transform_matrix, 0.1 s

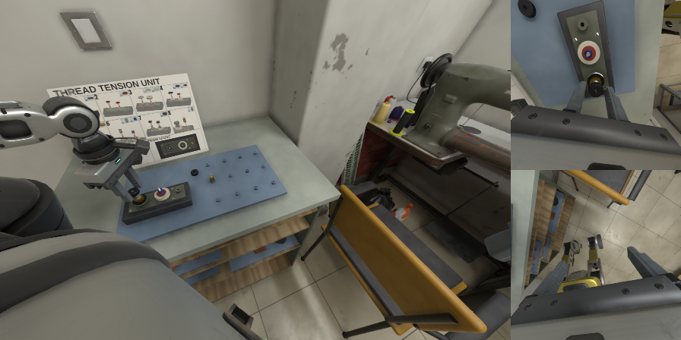R 282 -192 295, 0 0 -100, 0 -100 0, 110. L 192 462 103, 0 0 -100, -90 -44 0, 35. Base. Head 30 45. Camera 111 41 458, 61 35 -71, 50 -87 0
right matrix: 1.000 0.000 0.000 0.282 0.000 -1.000 0.000 -0.192 0.000 0.000 -1.000 0.295; gripper: 0.110
left matrix: 0.444 -0.896 0.000 0.192 -0.896 -0.444 -0.001 0.462 0.000 0.000 -1.000 0.103; gripper: 0.035
base: 0.000 0.000 0.000
head: 0.521 0.783

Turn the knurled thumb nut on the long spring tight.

right matrix: 1.000 0.000 -0.001 0.282 0.000 -1.000 0.000 -0.192 -0.001 0.000 -1.000 0.295
left matrix: 0.832 -0.554 0.000 0.192 -0.554 -0.832 0.000 0.462 0.000 0.000 -1.000 0.103
